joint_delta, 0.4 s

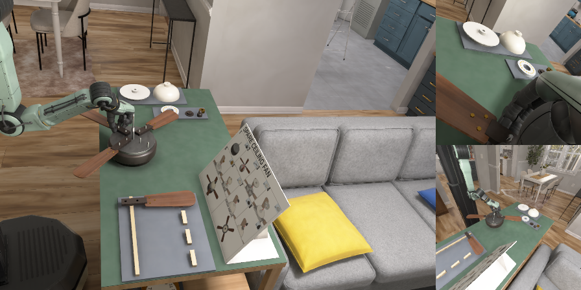R joints 21 -5 126 34 -100 -43, 457 -10 99, -3 7 -100, 81 59 2, 20, tips 20 36 148, 30 75 150, 8 74 150, -14 52 67. Torso joints 723. Base. Camera 172 -1248 1014, 43 68 -60, 89 -42 16

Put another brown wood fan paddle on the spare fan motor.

R500501501500498500502t500499500i500501500m500501500r500500500 B500500500
